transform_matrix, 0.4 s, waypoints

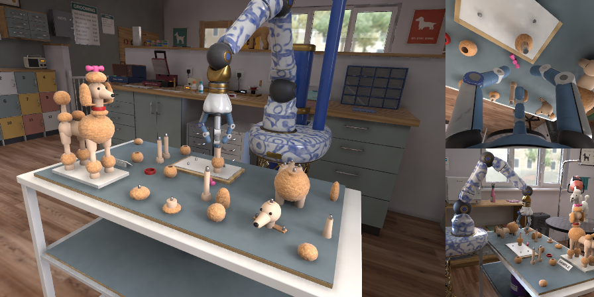R 468 -91 152, 0 1 -100, 0 100 1, 41, tips 0 -28 147, 25 15 146, -25 15 146. Base. Camera 1176 278 385, -85 -42 -31, -45 89 5
matrix: -1.000 -0.002 -0.004 0.468 -0.002 1.000 0.006 -0.091 0.004 0.006 -1.000 0.152; gripper: 0.041; thumb: 0.000 -0.028 0.147; index: 0.025 0.015 0.146; middle: -0.025 0.015 0.146
base: 0.000 0.000 0.000

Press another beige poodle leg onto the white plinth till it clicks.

matrix: -1.000 -0.002 0.004 0.571 -0.002 1.000 0.004 -0.056 -0.004 0.004 -1.000 0.150; gripper: 0.032; thumb: 0.000 -0.024 0.147; index: 0.021 0.013 0.146; middle: -0.023 0.014 0.146
